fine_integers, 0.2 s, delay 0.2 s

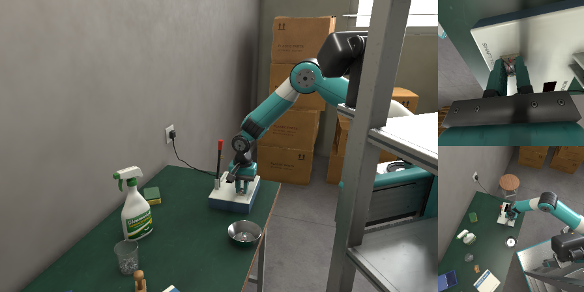R 566 285 761, 0 1 -100, 56 83 1, 17. Camera -369 656 1355, 88 -27 -39, -29 -96 -1
56613,28525,76068,9267,30006,113,1720

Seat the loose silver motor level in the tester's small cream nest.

56616,28539,75959,9260,29987,-20,2820
